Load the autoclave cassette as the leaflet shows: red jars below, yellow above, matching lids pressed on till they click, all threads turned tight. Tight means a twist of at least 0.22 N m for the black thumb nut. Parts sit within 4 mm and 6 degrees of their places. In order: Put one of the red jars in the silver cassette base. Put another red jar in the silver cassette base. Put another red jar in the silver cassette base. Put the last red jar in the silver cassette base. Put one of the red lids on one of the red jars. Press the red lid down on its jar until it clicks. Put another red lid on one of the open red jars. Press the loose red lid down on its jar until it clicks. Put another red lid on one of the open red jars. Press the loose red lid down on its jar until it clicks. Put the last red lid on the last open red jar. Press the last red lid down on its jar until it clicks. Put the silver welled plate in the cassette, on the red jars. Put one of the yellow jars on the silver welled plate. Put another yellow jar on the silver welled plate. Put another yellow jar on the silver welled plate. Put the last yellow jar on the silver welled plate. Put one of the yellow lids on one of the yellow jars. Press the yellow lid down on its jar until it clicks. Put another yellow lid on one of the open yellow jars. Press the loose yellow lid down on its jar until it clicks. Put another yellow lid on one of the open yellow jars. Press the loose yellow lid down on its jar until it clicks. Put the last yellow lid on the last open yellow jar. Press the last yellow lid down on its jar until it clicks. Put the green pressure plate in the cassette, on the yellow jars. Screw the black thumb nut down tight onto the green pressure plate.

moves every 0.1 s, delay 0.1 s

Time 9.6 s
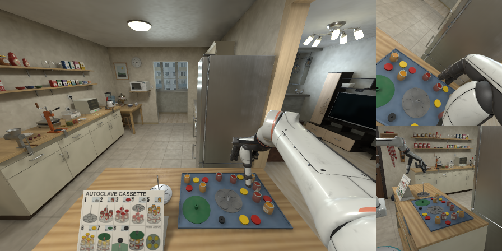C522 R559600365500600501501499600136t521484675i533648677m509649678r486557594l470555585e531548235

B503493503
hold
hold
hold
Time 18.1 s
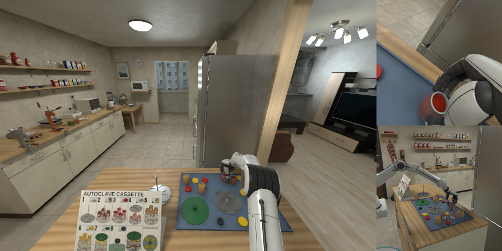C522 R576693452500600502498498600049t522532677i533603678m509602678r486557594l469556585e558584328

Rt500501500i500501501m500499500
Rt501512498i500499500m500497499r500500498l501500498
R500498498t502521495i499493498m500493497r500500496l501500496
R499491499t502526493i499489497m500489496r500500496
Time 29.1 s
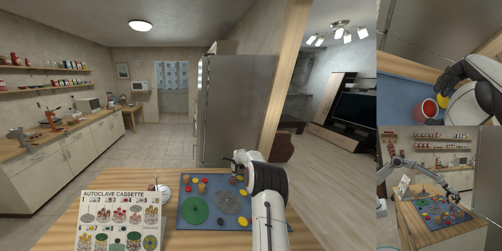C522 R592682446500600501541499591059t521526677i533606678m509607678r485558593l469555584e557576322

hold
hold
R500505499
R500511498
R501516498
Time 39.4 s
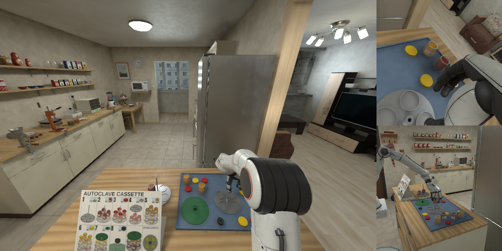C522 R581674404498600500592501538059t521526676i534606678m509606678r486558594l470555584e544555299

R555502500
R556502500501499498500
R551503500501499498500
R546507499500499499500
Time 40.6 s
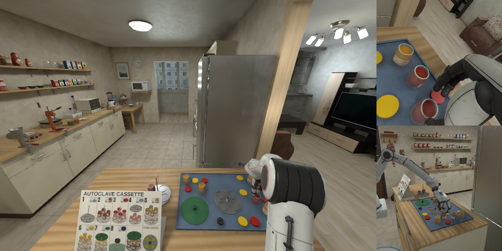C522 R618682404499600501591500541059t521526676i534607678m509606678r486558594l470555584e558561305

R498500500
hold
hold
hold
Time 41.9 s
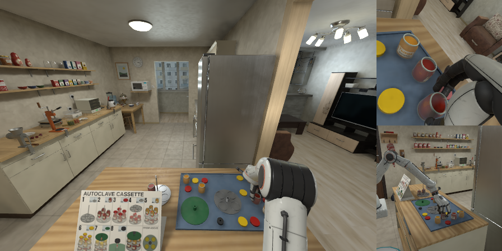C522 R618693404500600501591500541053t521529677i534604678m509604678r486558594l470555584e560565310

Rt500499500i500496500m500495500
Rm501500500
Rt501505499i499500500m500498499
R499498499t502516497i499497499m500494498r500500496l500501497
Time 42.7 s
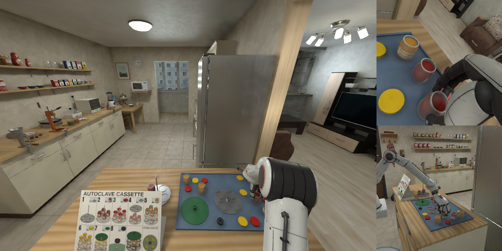C522 R617690404500600501591499542045t522534676i534601678m509600678r486557590l470556581e559564308

R459470505500488500500t501524494r500501496l500501497
R451478507500485500500r500501496l500501497
R448487507500483500500
R447490507500483501500r500501496l500501497
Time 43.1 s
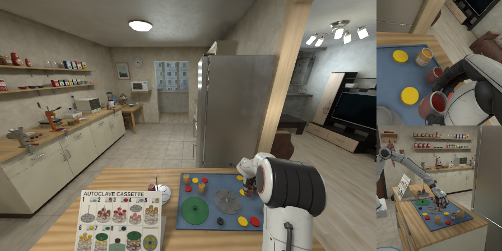C522 R601678407501600501582499557045t522533676i534600678m509599678r486558584l470558576e552557301

R446493507500483501500
R447495507500483501500
R446496507500483501500t501524494r499502498l500501499
R447496507500483501500
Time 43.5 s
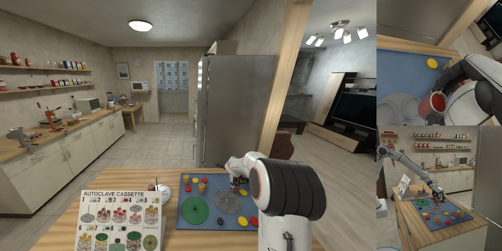C522 R578675411501600501565498576045t522533676i534600678m509599678r486559581l469559573e546554297

R447495507500483502500
R447495507500483502500
R447495507500483501500
R447496507500483501500
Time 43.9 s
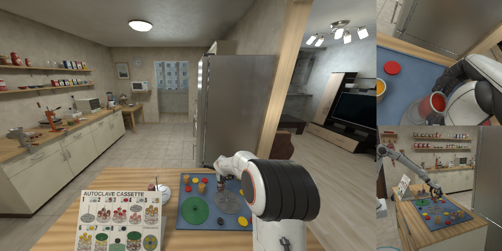C522 R555673414501600501544499590045t522533676i534600678m509599678r485561580l469560572e541553295

R447496507500483502500
R447496507500483502500
R446495508500483501500
R446495508500483501500
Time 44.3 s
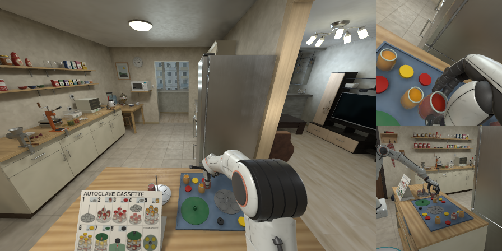C522 R532672418501600500520499598045t522533676i534600678m509599678r485561580l469560572e537554296

R447495507500483501500
R446496507501483502500
R447495508501483502500
R448495508500483502500
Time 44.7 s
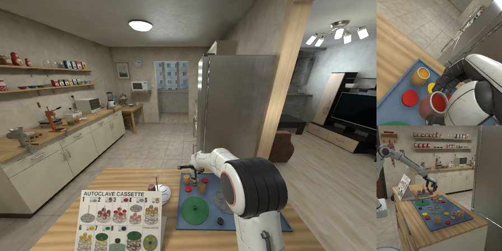C522 R508670421501600500494500600045t522533676i534600678m509599678r485561580l469560572e532556300

R447495508500483502500
R447496507500483501500
R447497507501483501500
R447499507501483502500
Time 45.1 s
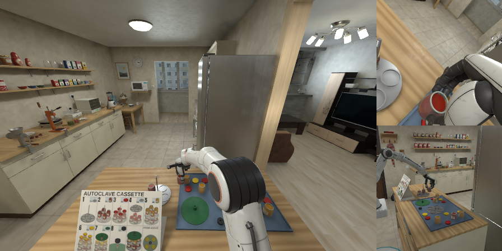C522 R486669425501600500469500595045t522533676i534600678m509599678r485561580l469560572e526560306

R448505507500484502500
R449511508500484502500
R457523506500486502500
R467530505501489502500
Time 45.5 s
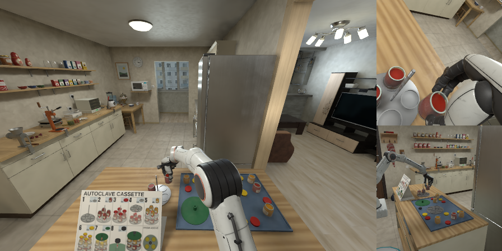C522 R463671428501600500446501584045t522533676i534600678m509599678r485561580l469560572e518568314

R481528502501494502500
R493520501t500524494i498488497
R500510500
hold
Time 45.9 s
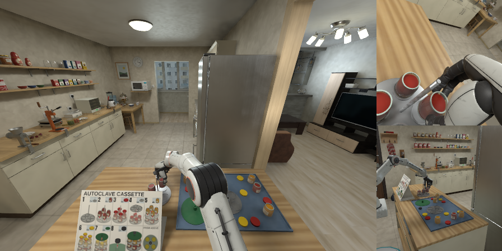C522 R453683430500600500437500578045t521533676i534600678m509599678r485561580l469560572e514577320

hold
hold
hold
hold
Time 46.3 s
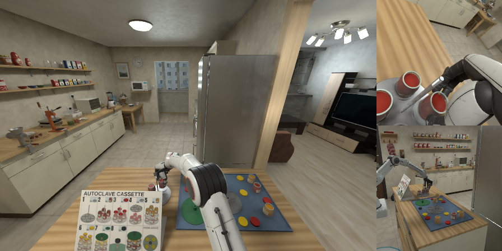C522 R453684430499600501438499578045t521533676i534600678m509599678r485561580l469560572e514577320

R502498499
hold
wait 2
R501502499
R501506499
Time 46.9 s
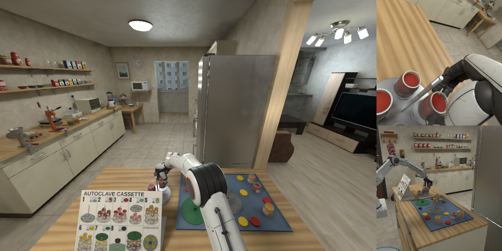C522 R453684430499600501438499578045t521533676i534600678m509599678r485561580l469560572e514577320

R501510500
R501511500
R501510499
R501508499t501518496i499491498m499490497
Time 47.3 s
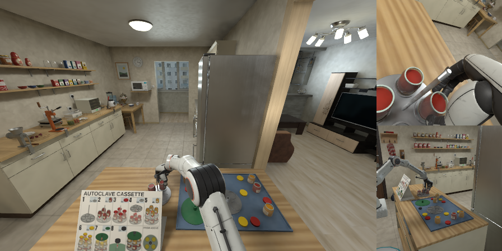C522 R453689430499600500438499578045t521533676i534600678m509599678r485561580l469560572e513579322

R501504499t500506499i500497499m500497499
R501501499t500499500i500501500m500501500
Rt500499500
Rt500499500i500502500m500502500
Rt500499500i500503500m500503500
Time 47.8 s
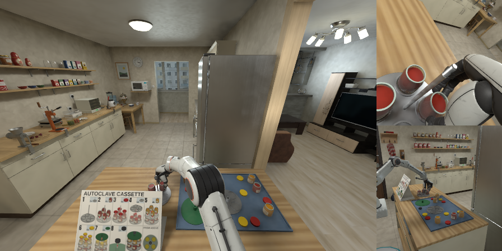C522 R453691431499600501438499578049t521531677i534601678m509601678r485561580l469560572e513580323

Rt500495500i500506500m500507500r500499502l500499502
Rt501495500i499504500m500505500r501496504l500500504
Rt501497500r500498508l501498505
R501494499r500499506l502497508
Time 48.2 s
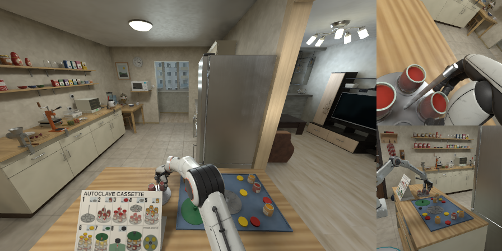C522 R453691431499600500438499578059t521526677i534607678m509607678r486558583l468559576e513580323

R501486499r500500504l501497505
R503472499r500500503l501498504
R507459499500501500500r500500503l500500502
R518454499500505500500r500500503l500500502
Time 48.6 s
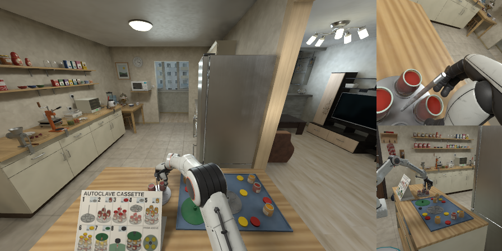C522 R454683430499600501438499578059t521526677i533607678m509607678r486557590l470556582e514577321

R533460498500509500500r500500503l500500502
R545472498499511500500r500500503
R552482498499513500500
R555492498499514500500l501500500
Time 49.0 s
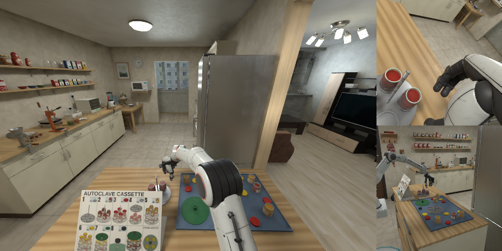C522 R469668430499600501449498586059t521526677i533607678m509607678r486557594l469556585e520568313

R555498498499515499500
R556501498499515499500
R556503498500515499500
R556503498500515499500
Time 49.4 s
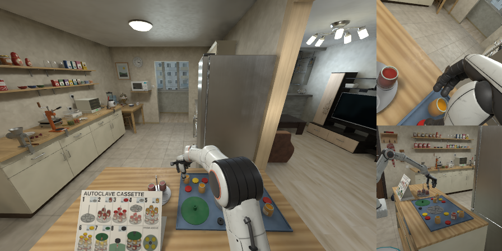C522 R492667430498600501470499595059t521526677i533607678m509607678r486557594l470556585e528562308

R556503498500515498500
R556504498499514498500
R556504498499514499500
R557504498500515499500
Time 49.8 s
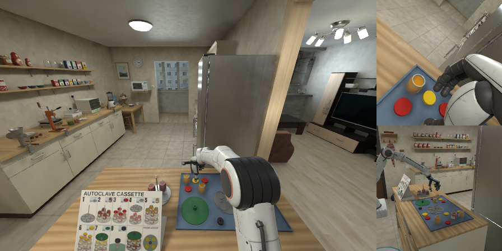C522 R516669429499600500492499600059t521526677i533607678m509607678r486557594l470556585e534559305

R557503498500515499500
R555503498500515499500
R556503498500515498500
R556503498500515498500
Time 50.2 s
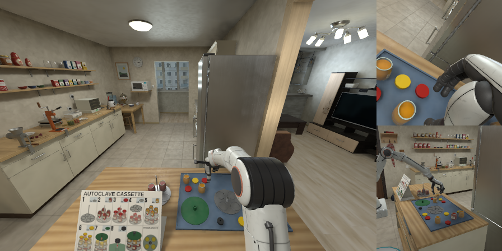C522 R540670428498600501515499599059t521526677i533607678m509607678r486557594l470556585e540558304

R556503498500515499500
R556503499500515499500
R556504499499515499500
R557504498499515499500
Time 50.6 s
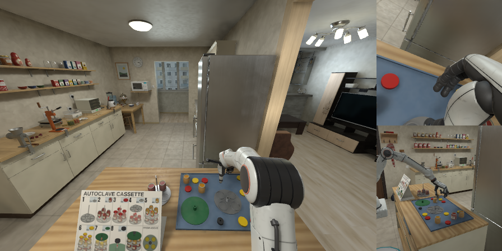C522 R564672428499600501537500593059t521526677i533607678m509607678r486557594l470556585e545558304

R556503498500515498500
R555503498500515498500
R556503499500515499500
R556503499500515499500
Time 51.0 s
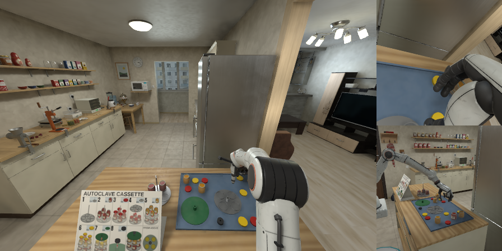C522 R588673427499600500557500582059t521526677i533607678m509607678r486557594l470556585e551561307

R556504498500515499500
R555504498500515498500
R556503498500515498500
R552505499500514499500
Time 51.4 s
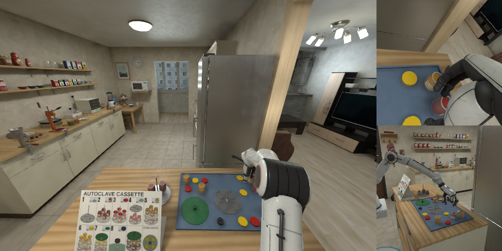C522 R612675427499600500574500568059t521526677i533607678m509607678r486557594l470556585e559566312

R545508499500512499500
R532513499500509498500
R515516499
R503514500
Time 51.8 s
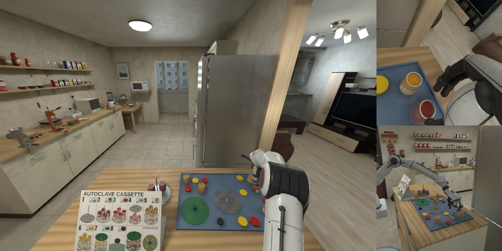C522 R629679426499600500583501555059t521526677i533607678m509607678r486557594l470556585e566573316

R499507499
hold
hold
hold
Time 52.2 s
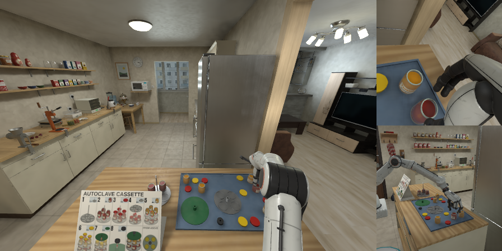C522 R630682426500600501583500555059t521526677i533607678m509607678r486557594l470556585e566575318

hold
hold
R498500500
hold
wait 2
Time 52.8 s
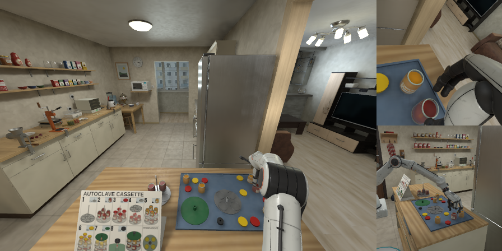C522 R629682426500600500583499555059t521526677i533607678m509607678r486557594l470556585e566575318

R499504498
R499510498501501501500
R499516498
R500518499500500500500
R499516499
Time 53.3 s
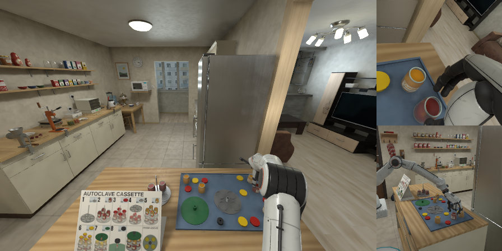C522 R629686426499600501584500555059t521526677i533607678m509607678r486557594l470556585e567576319

R499512499t500503500i500498500m500496499
R499507498t500505500i500495500m500494499
R500502499m500495500
Rt500504500i500495500m500496500
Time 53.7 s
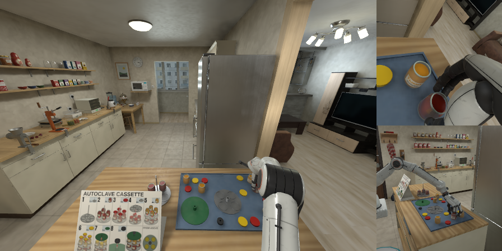C522 R629692426500600501584500555054t521528677i533604678m509603678r486557594l470556585e567578321

R500499499t500504500i500495500m500496500
Rt500499500i500495500m500495500
Rt500505499i500498499m500498499r500500499
R499498499t501515497i499495499m500495498r500500496l500500497
R497491499t502525495i499492498m500492497l501500496
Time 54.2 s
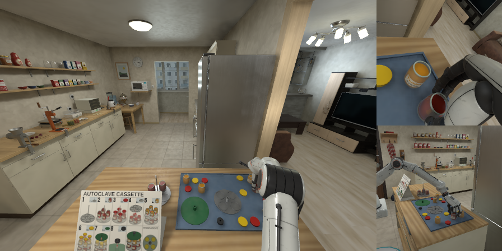C522 R629693426500600501584500555047t521530677i534599678m509599678r486557593l470556584e568578321

R494481499t502525494i499489497m499490496r500500496
R482471498t502525494i499487497m499487496r500500496l501501496
R469466496500499500500r500500496
R457470495500498500500r500501496l500501497
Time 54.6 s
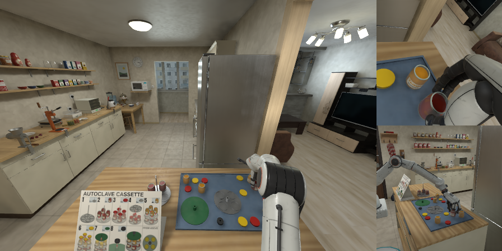C522 R624684426500600501583500555045t522533676i534599678m509599677r486557588l470556579e565575318

R450478494500498500500r500501496l500501497
R446487494499498500500
R446491494499498501500t501525494r499501496l500501497
R445494494499498501500
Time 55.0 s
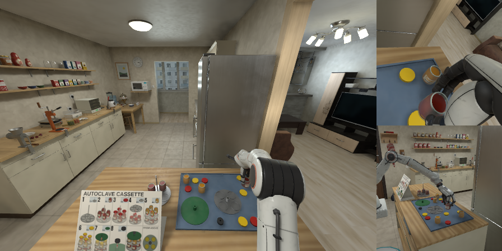C522 R602676424500600502582499557045t522533676i534599678m509599677r486558583l470558575e555565312

R445495494500498501500r499501497l500501498
R445495494500498501500
R445495494499498501500r500502499l500501499
R446496494499498501500
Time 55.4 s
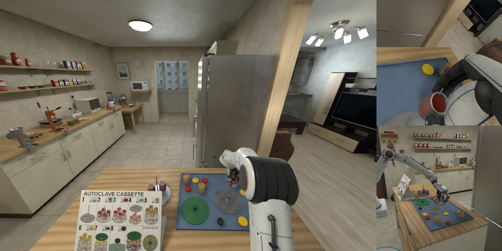C522 R579674422500600502580499559045t521533676i534599678m509599677r486559580l469559573e546561307

R446496494499498501500
R446496494499498501500
R445495494499498501500
R445496494500498501500
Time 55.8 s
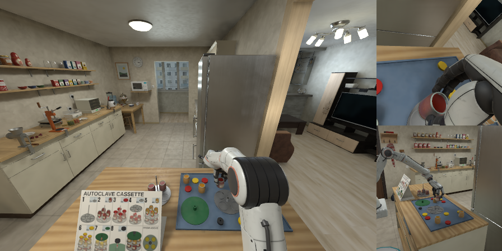C522 R555673420500600501579499562045t521533676i534599678m509599677r486560580l469560573e538559305

R446496494500498501500
R446495494499498501500
R446495494499497501500
R446496494
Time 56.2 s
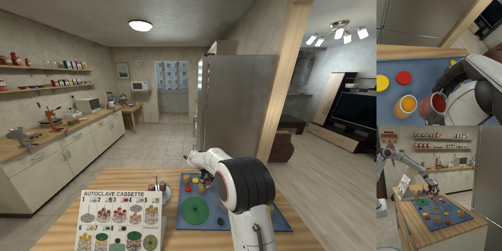C522 R531671418500600501577499564045t521533676i534599678m509599677r486560580l469560573e530558303

R446496494500498501500
R446495495500498501500
R447495495499498501500
R447495495499497501500
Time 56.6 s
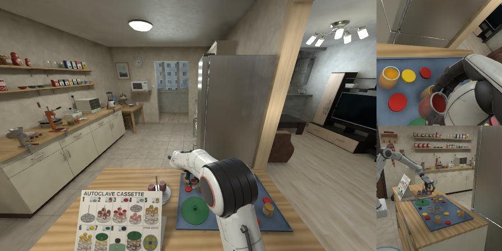C522 R507670415500600501575499566045t521533676i534599678m509599677r486560580l469560573e522560303

R448496494
R446496494500498501500
R447499494500498501500
R448504494500498501500
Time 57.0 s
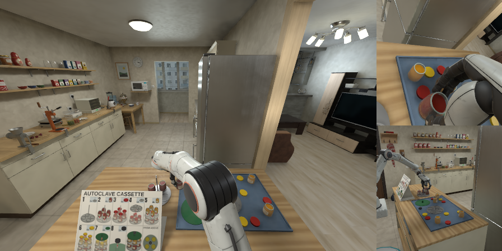C522 R484669413500600501573500568045t521533676i534599678m509599677r486560580l469560573e513563305

R450511495500498501500
R457522495500498501500
R466531496500498501500
R481529497
